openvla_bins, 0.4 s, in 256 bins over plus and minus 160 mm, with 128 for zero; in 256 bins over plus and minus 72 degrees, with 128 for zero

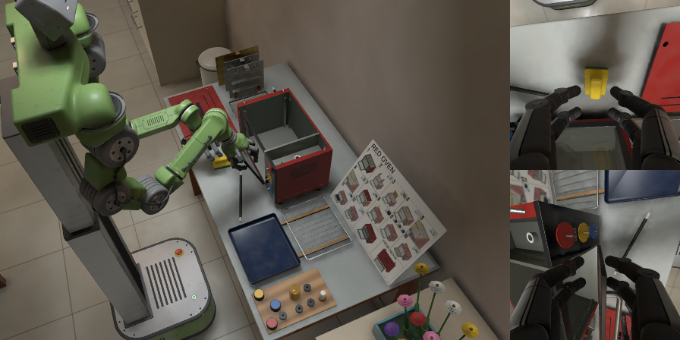R -26 -36 1622, 40 46 79, -83 54 11, 30, tips 18 -23 147, 18 23 147, -18 24 146, -18 -23 147. L -165 -78 1837, 34 54 77, -26 -73 63, 42, tips 18 29 147, 18 -29 147, -18 -29 146, -18 29 147. Base. Camera 1442, -5 -64 -77

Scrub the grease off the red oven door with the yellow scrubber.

128 128 128 128 128 128 61 128 128 128 128 128 128 128 128 128 128 128 128 133 135 140 128 129 129 85 128 128 128 128 128 128 128 128 128 128 128 128 128 128 128
